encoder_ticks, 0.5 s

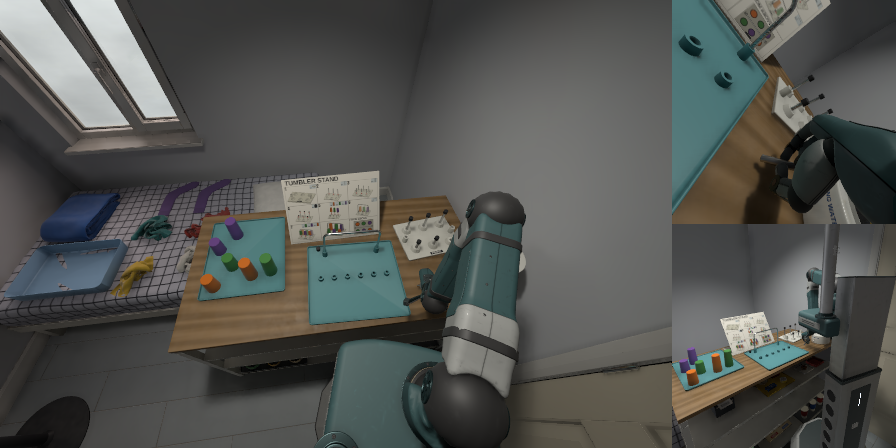R joints 11 70 124 -62 -21, 475 -82 36, 15 -25 -96, 99 9 13, 0, tips 17 36 106, 19 56 108, 7 43 68. Torso joints 815. Base. Camera 13 188 959, 60 12 -79, 20 -98 0
2179,2850,3463,1347,1814,0,17,36,106,19,56,108,7,43,68,815,0,0,2048

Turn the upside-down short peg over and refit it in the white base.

2160,2900,3464,1208,1591,0,18,38,105,19,54,106,7,44,67,815,0,0,2048
